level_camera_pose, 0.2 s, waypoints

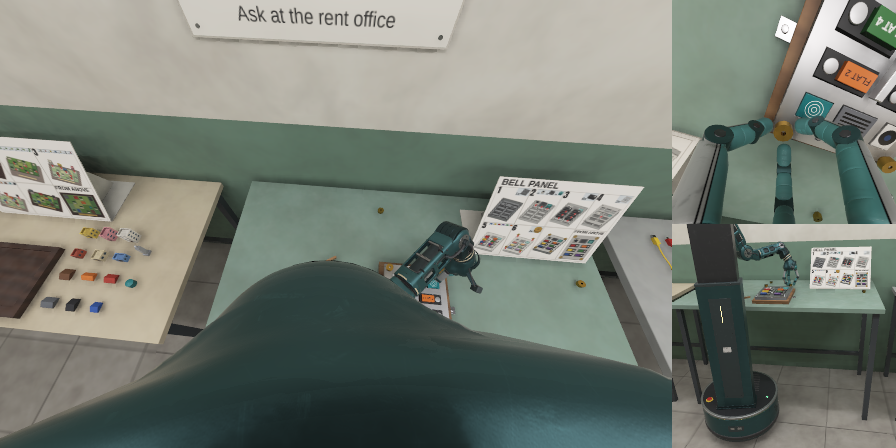R 356 789 242, -1 100 -1, -97 -1 24, 31, tips 0 -24 153, 20 12 152, -20 12 152. Base. Head -7 62. Camera 1707, 0 88 47, 100 0 0
R589697310499600499403499524031t500500500i500500500m500500500 B500500500 E500500

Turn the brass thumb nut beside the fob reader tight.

R589699310500600500409500458031t500500499
